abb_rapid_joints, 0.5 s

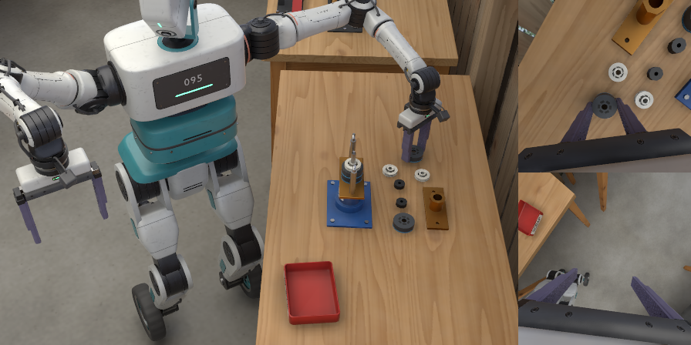R joints -31 138 40 66 127 -104 10, 472 -407 1193, 0 0 -100, 0 -100 0, 128. L joints 95 95 -107 94 -91 78 12, 336 578 842, 0 0 -100, 23 -97 0, 55. Torso joints 347. Camera 1532 -491 2301, -64 31 -70, 45 89 -2
T_ROB_R: MoveAbsJ [-30.9,137.6,40.4,66.1,127.2,-104.0,9.8], vmax, fine, tool0;
T_ROB_R: g_MoveTo 128.0;
T_ROB_L: MoveAbsJ [94.9,95.0,-107.2,93.7,-91.4,77.6,12.4], vmax, fine, tool0;
T_ROB_L: g_MoveTo 54.7;
Set_torso [347.0];

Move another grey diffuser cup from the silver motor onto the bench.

T_ROB_L: MoveAbsJ [94.2,94.5,-107.8,93.2,-91.2,76.3,12.4], vmax, fine, tool0;
T_ROB_L: g_MoveTo 71.7;
